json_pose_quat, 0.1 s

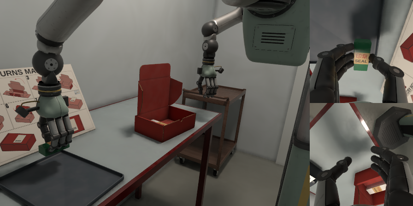R 349 -280 140, -1 -1 -100, -85 53 0, 43, tips 0 -31 145, 23 29 147, 0 29 147, -23 29 147. L 551 463 86, 1 -1 -100, 100 -7 1, 31, tips 0 25 144, 23 -23 146, 0 -23 146, -23 -23 146. Base. Camera -17 865 407, 48 -83 -28, -86 -51 6
{"right": {"position": [0.349, -0.280, 0.140], "rotation": [0.005, 0.483, -0.876, 0.001], "gripper": 0.043, "thumb": [0.000, -0.031, 0.145], "index": [0.023, 0.029, 0.147], "middle": [0.000, 0.029, 0.147], "ring": [-0.023, 0.029, 0.147]}, "left": {"position": [0.551, 0.463, 0.086], "rotation": [0.005, 0.730, 0.683, 0.000], "gripper": 0.031, "thumb": [0.000, 0.025, 0.144], "index": [0.023, -0.023, 0.146], "middle": [0.000, -0.023, 0.146], "ring": [-0.023, -0.023, 0.146]}, "base": [0.000, 0.000, 0.000]}

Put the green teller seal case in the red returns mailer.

{"right": {"position": [0.349, -0.281, 0.140], "index": [0.023, 0.030, 0.147], "middle": [0.000, 0.030, 0.147], "ring": [-0.023, 0.030, 0.147]}, "left": {"position": [0.536, 0.431, 0.118], "rotation": [0.004, 0.733, 0.680, -0.001], "gripper": 0.016, "thumb": [0.000, 0.011, 0.140], "index": [0.023, -0.016, 0.144], "middle": [0.000, -0.016, 0.144], "ring": [-0.023, -0.016, 0.144]}}
